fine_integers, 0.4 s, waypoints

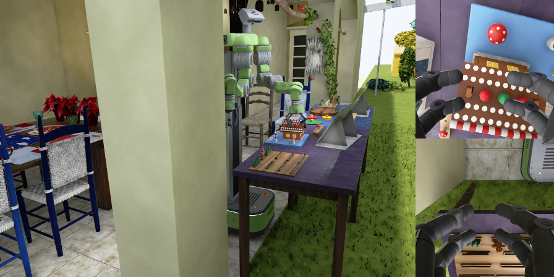R 145 -568 1013, 1 0 -100, -1 100 0, 25, tips 18 -20 147, 18 21 147, -18 20 147, -18 -20 146. L 439 -139 940, 1 21 -98, -98 -19 -5, 47, tips 18 31 131, 18 -32 130, -18 -31 131, -18 31 130. Base. Camera 890 -2220 1447, -46 84 -27, 88 47 -4
14458,-56821,101340,-138,31340,-69,2483,1819,-2015,14665,1842,2068,14683,-1842,1995,14656,-1842,-2001,14644,43946,-13887,94049,-22950,18807,1909,4685,1819,3126,13060,1842,-3160,13042,-1842,-3123,13054,-1842,3112,13017,0,0,0

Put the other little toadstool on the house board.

14455,-56804,101372,-145,31343,-106,2422,1819,-1981,14614,1842,2060,14706,-1842,1967,14665,-1842,-2030,14653,45954,-5490,96984,-28386,11039,959,4685,1817,3118,13060,1842,-3217,13044,-1842,-3118,13043,-1842,3118,13008,-4,4,4
